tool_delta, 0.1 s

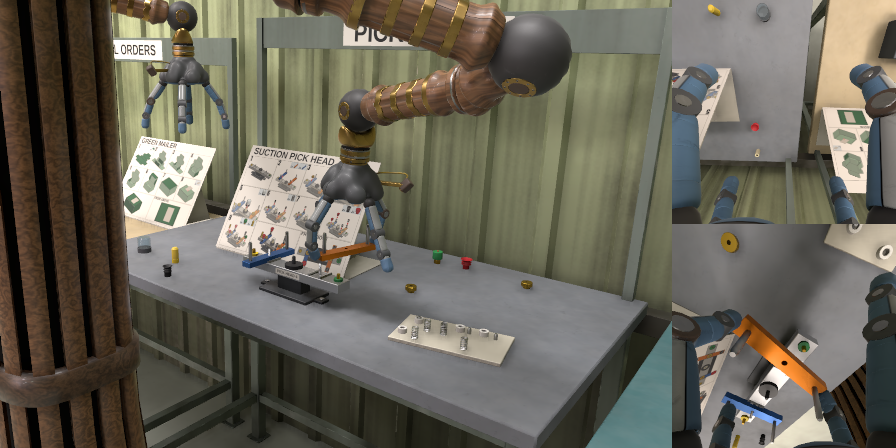R 31 379 1222, -6 100 7, -79 0 -61, 138, tips 0 -79 179, 129 0 171, 0 79 179, -116 0 177. L -416 189 1733, 0 100 0, -99 0 -14, 195, tips 0 110 179, 110 0 179, 0 -109 179, -110 0 179. Base. Camera 507, 1 26 96, 100 -3 0

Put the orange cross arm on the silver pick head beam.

R481522504498500485485t500516499i501500499m500475498r500500500 L500500500t500500500i500500500m500500500 B500500500
